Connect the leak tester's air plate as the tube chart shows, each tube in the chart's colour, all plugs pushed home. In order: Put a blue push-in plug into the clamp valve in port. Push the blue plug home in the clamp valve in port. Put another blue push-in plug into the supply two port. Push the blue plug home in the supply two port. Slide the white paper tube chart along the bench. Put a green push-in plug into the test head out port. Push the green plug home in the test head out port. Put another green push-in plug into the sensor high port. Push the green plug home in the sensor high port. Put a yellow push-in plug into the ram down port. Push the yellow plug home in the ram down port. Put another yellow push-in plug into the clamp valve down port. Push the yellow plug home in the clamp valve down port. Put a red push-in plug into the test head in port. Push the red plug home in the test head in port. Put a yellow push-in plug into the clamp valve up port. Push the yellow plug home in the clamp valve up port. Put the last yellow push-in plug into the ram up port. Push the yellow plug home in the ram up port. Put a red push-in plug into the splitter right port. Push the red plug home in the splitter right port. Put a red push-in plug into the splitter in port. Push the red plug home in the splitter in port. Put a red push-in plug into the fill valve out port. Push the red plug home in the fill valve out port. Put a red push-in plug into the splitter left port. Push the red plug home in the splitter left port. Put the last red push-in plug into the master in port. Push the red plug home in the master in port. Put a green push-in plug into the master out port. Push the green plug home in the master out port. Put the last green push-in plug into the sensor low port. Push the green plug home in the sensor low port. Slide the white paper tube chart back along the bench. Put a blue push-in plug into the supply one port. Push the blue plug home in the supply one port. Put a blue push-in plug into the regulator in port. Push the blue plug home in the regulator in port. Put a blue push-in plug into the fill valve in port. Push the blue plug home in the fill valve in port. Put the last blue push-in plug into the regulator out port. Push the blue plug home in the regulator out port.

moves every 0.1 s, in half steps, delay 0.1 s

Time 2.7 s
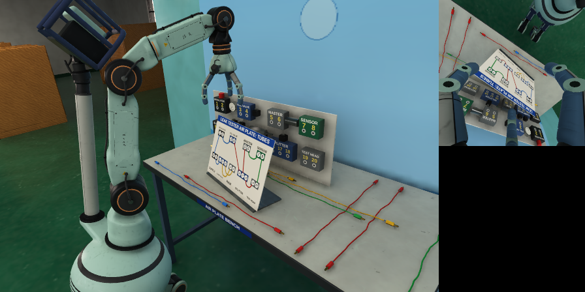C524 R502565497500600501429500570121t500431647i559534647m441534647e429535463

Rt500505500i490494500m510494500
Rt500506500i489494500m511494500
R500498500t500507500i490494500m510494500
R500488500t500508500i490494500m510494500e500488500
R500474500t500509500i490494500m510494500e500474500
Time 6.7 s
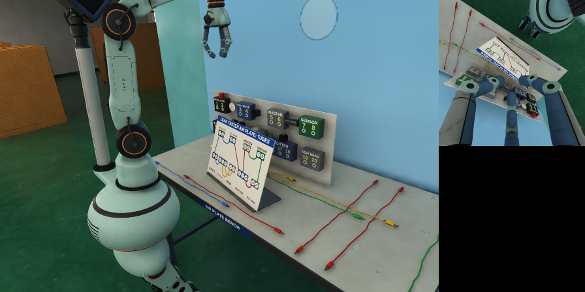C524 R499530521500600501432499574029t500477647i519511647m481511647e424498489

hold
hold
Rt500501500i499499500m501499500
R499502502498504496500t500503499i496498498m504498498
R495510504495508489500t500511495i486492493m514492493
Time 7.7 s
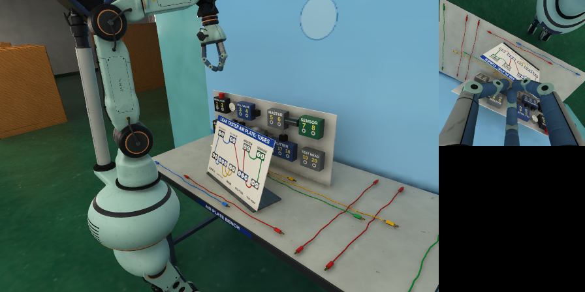C524 R497543523511599490440515578005t500487643i508504642m492504642e417498485

R488608504481508485500
R489608502481504485500i503502501
R490606501483502486500
R490606501483500486500
R489608498483500486500
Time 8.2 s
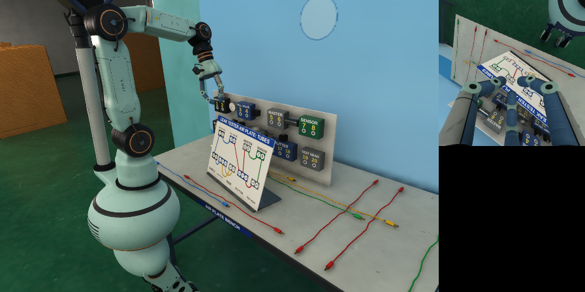C524 R494573524522593472448536577023t500480647i517510646m484509646e417498483

R491608496483498486500
R491608496483496486500
R489606495482494488500
R490608493483492489500
R490606493485490490500
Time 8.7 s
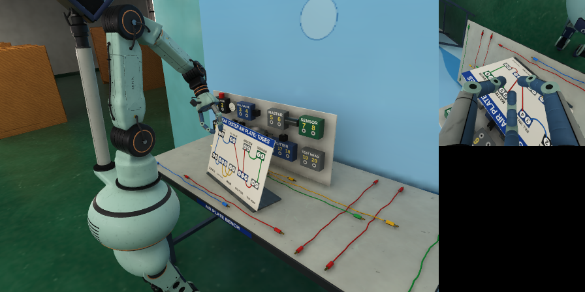C524 R491602522535583457452555568023t500480647i517510646m483510646e426499493

R488606492484490492500
R487606491486490493500
R488606489487490494500
R488608489491490496500
R485608490492492497500
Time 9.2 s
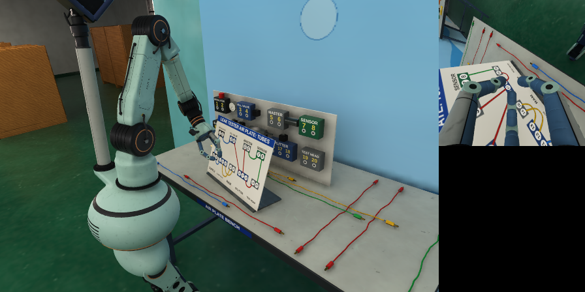C524 R488634519546572448451569553023t500480647i517510646m483510646e441507518

R485606490495494497500
R486604488499496497500
R491592489
R493576488
R499556490504504501500
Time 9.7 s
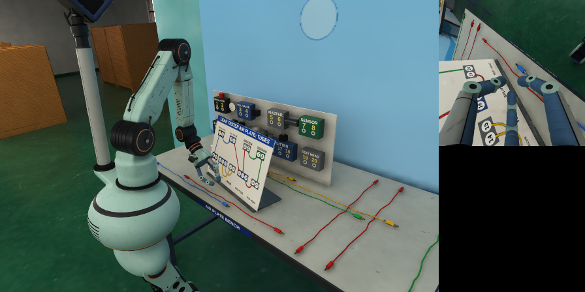C524 R485661515549569448451572549023t500480647i517510646m483510646e454528544

R503536492504506501500
R503518495504504501500
hold
hold
hold
R509518487
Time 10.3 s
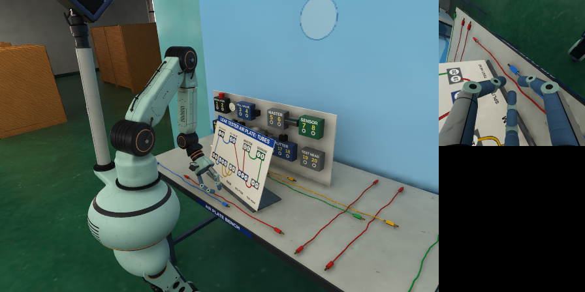C524 R485668514548571448452571552023t500480647i517510646m483510646e459536549

R519536474500502500500
R525544469
R525542469
R520536473
R515526481
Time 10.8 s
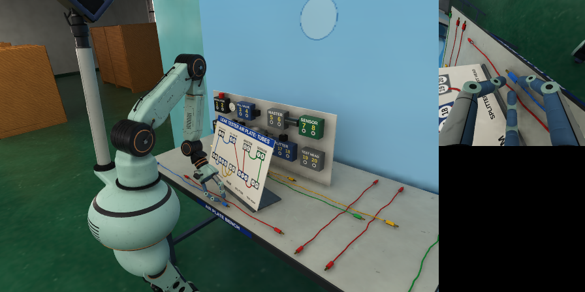C524 R490676508547571447453571553023t500480647i517510646m483510646e468545549

R507514490
hold
Rm499502501
Rm499503501
Rt500508500i491496501m510496501
Ri481490491m519491492
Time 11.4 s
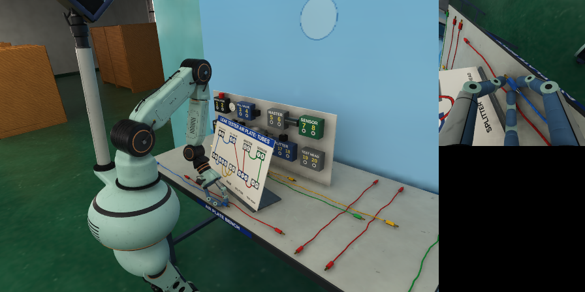C524 R492680505547571448453571553022t500480647i516508646m483508646e472549549

Ri483491491m517492492
Ri488497493m512497493
Ri490501496m510501496
Rm509501496
hold
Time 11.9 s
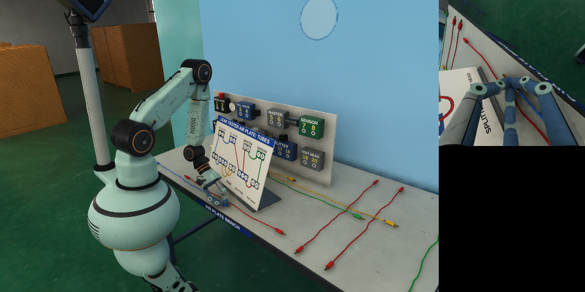C524 R492680505547571448453571553006t500488647i510502644m490502645e473550549

hold
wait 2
R500490500
R500478500
R500466500
R500462500
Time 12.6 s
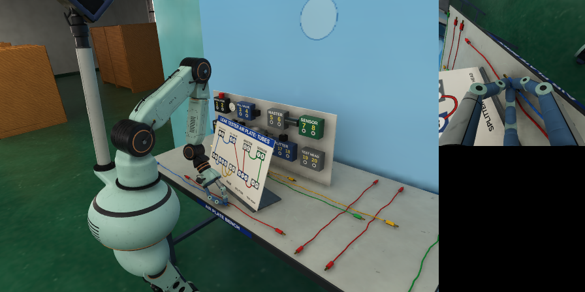C524 R492678505547571448453571553006t500488647i510503645m490503645e472547548

R500474500
hold
R500500500
hold
R499498502
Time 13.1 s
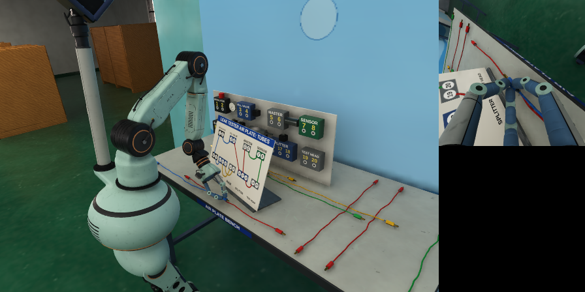C524 R492672505547571448453571553006t500488647i510503645m490503645e470541545

R497490512500494500500
R493484524499486502500
R484486542499478502500
R475492560499472502500
R468496570497468501500
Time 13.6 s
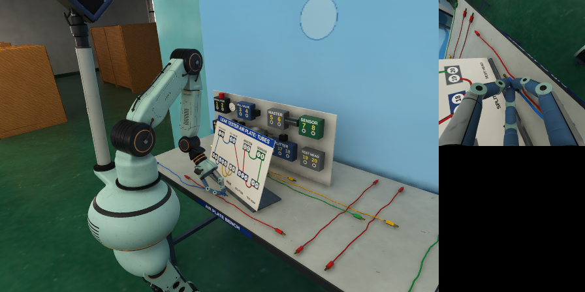C524 R490670511552571452447570548006t500488647i510503645m490503645e464539547

R463498577497466501500
R461496580499464502500
R459494583499464502500
R456490584499464502500
R457486587501462503500
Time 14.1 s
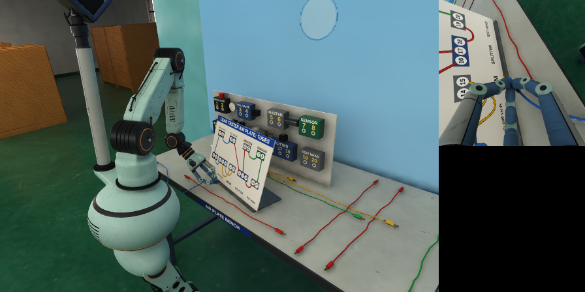C524 R481669532564571469435571527006t500488647i510503645m490503645e446537556

R458482588502464504500
R457480589502464504500
R462476590502466504500
R465472592502466504500
R471470594502464504500
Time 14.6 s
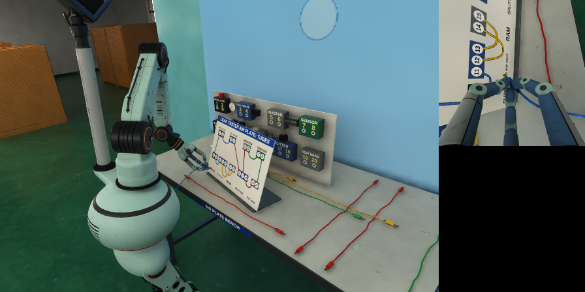C524 R468663559568573495427568502006t500488647i510503645m490503645e430531555

R480468595502464504500
R490468594499464504500
R498468597499464502500
R511470596499464502500
R522474594498464499500
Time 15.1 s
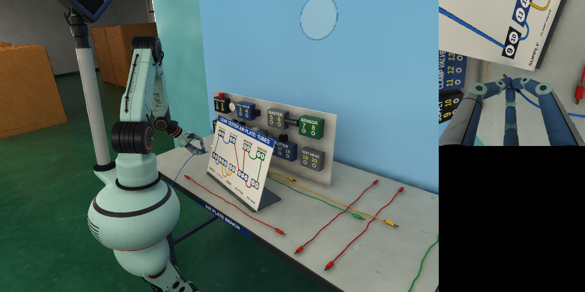C524 R464655585564575517429566477006t500488647i510503645m490503645e426525550

R534478593495464497500
R545484588494468494500
R558492586494470494500
R564500581494472494500
R568508574494476491500
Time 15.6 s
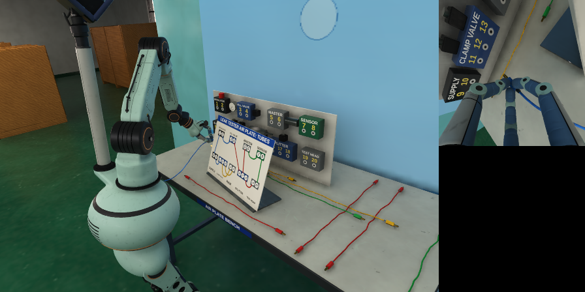C524 R475650610559574531442567454006t500488647i510503645m490503645e433526550

R568514564494480491500
R558520550496484492500
R543520536496490495500
R526516522
R513510509501498498500
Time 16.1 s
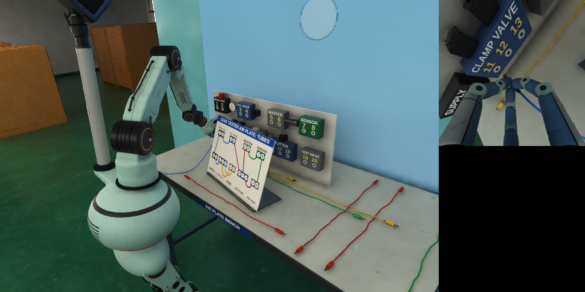C524 R490654625559572536453567442006t500488647i510503645m490503645e442535556

R505504503
R502502501
R502502501500500500500
hold
R500500500
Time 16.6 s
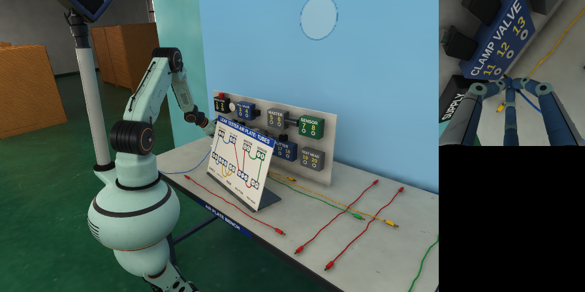C524 R491655626559572537454567442006t500488647i510503645m490503645e443537557

hold
R499498502
R502498508501502498500
R505500518502504497500
R509500518501504498500
R513500516
R516500513
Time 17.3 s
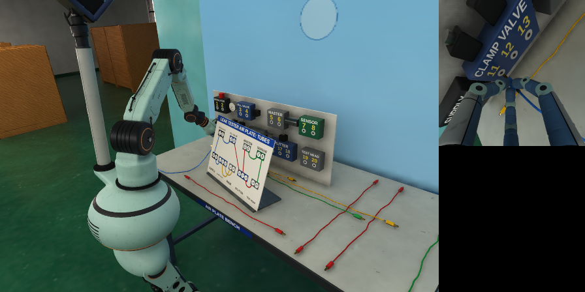C524 R492655629561571536454569444006t500488647i510503645m490503645e443539558

R514500512
R512498511
R511498509
hold
R505500503
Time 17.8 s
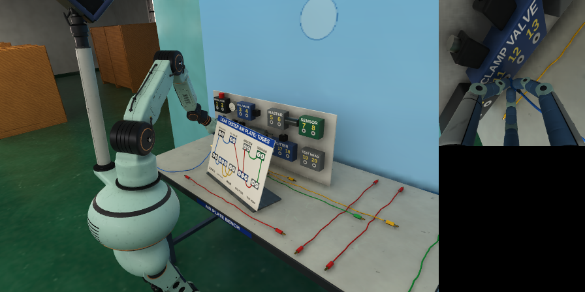C524 R495655632560571536454568444007t500488647i510504645m490504645e444540559

hold
hold
Ri493498497m507498497
Ri498499499m502499499
Rt500499500i501501500m499501500
R502500501t500496500i503502500m497502500
